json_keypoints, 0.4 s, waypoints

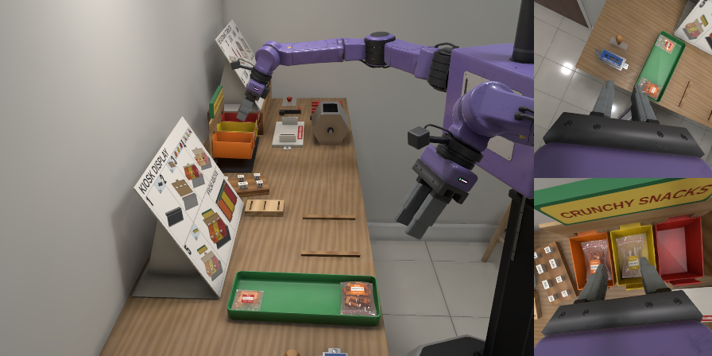R 532 -685 158, 44 -13 -89, -29 -96 0, 57. L 469 288 274, 50 -4 -87, -9 -100 0, 32. Base. Camera 880 960 725, -22 -87 -43, -96 26 -3
{"right": {"points": [479.3, -669.3, 264.4, 543.3, -648.6, 158.0, 521.0, -722.0, 157.9]}, "left": {"points": [409.3, 293.1, 377.5, 466.9, 262.4, 273.4, 471.4, 314.2, 273.7]}, "base": [0.0, 0.0, 0.000]}

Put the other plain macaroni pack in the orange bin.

{"right": {"points": [470.7, -520.0, 281.0, 525.4, -482.8, 173.7, 525.0, -559.6, 174.4]}, "left": {"points": [409.0, 293.6, 377.4, 466.6, 262.8, 273.4, 471.1, 314.6, 273.6]}}
